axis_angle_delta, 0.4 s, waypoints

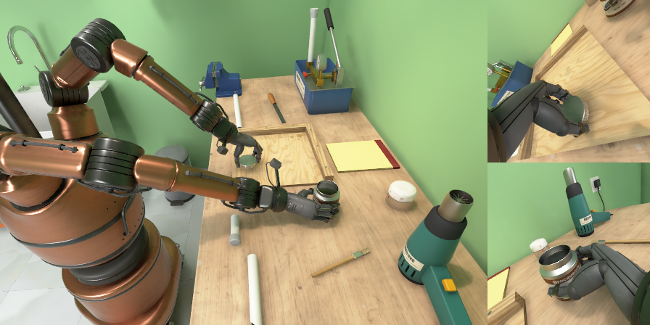R 800 -180 37, 78 52 -34, 55 -83 -1, 58, tips 13 4 104, 18 74 105, 4 75 105, -10 74 102. L 604 9 30, 0 0 -100, -94 -34 0, 52, tips 13 -5 105, 18 -69 105, 4 -70 105, -11 -66 102. Camera 612 -668 573, -3 78 -63, 100 -3 -7

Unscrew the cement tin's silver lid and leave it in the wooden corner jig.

right position: 0.0 -0.1 -0.1; rotation: 1.00 0.06 -0.01 0.1; gripper: 4.2; thumb: 0.3 5.4 -2.1; index: -0.2 -3.4 -0.7; middle: 0.0 -1.8 -0.4; ring: 0.1 -0.8 0.0
left position: 0.1 0.0 -1.1; rotation: -0.16 -0.36 0.92 0.2; gripper: 3.6; thumb: 0.1 -1.6 -0.1; index: -0.1 1.0 -0.1; middle: 0.1 0.6 -0.1; ring: 0.1 0.1 -0.1
